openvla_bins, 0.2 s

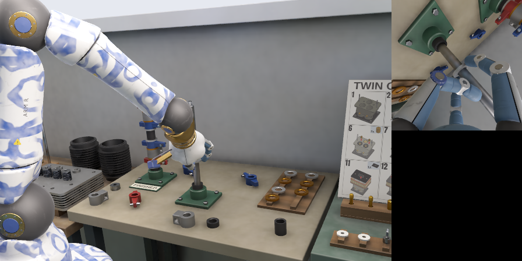R -6 84 1045, 14 45 88, -3 -89 46, 38, tips 0 28 102, 20 12 146, -27 13 148. Base. Camera 1268, -9 -96 -28

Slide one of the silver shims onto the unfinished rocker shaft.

131 155 136 128 128 128 42 128 128 128 128 128 128 128 128 128 128 128 128
